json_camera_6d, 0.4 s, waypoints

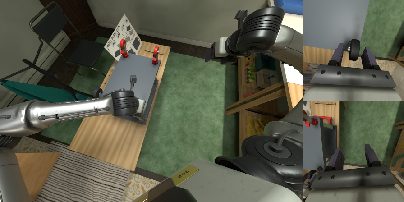R 266 -182 434, 1 -7 100, 100 2 -1, 58. L -71 15 507, 9 4 100, 96 26 -10, 50. Base. Head -29 69. Camera 868, 0 -36 -93
{"right": {"position": [0.266, -0.182, 0.434], "rotation": [0.016, -0.998, -0.066, 1.000, 0.016, -0.007], "gripper": 0.058}, "left": {"position": [-0.071, 0.015, 0.507], "rotation": [0.258, -0.966, 0.013, 0.962, 0.256, -0.099], "gripper": 0.050}, "base": [0.000, 0.000, 0.000], "head": [-0.498, 1.200]}

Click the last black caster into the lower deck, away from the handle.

{"right": {"position": [0.266, -0.182, 0.435], "rotation": [0.016, -0.998, -0.066, 1.000, 0.016, -0.007], "gripper": 0.058}, "left": {"position": [-0.112, 0.022, 0.411], "rotation": [0.258, -0.966, 0.015, 0.962, 0.255, -0.099], "gripper": 0.050}, "base": [0.000, 0.000, 0.000], "head": [-0.497, 1.200]}
